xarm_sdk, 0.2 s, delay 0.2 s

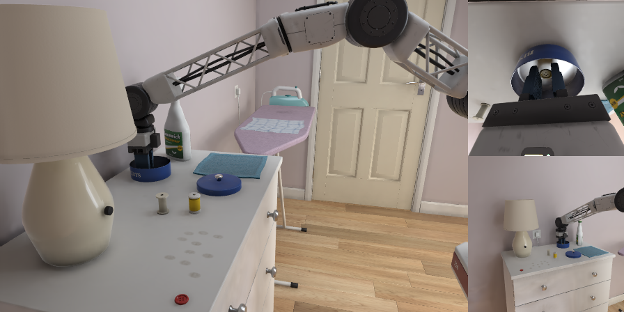R 1096 169 31, 0 0 -100, 17 -98 0, 20. Camera 585 1021 376, 26 -91 -32, -96 -27 -1
arm.set_servo_cartesian([1096.3, 169.3, 31.2, -180.0, 0.1, 10.0])
arm.set_gripper_position(184)

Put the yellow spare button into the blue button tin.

arm.set_servo_cartesian([1095.8, 169.8, 16.5, -180.0, 0.1, 10.1])
arm.set_gripper_position(319)
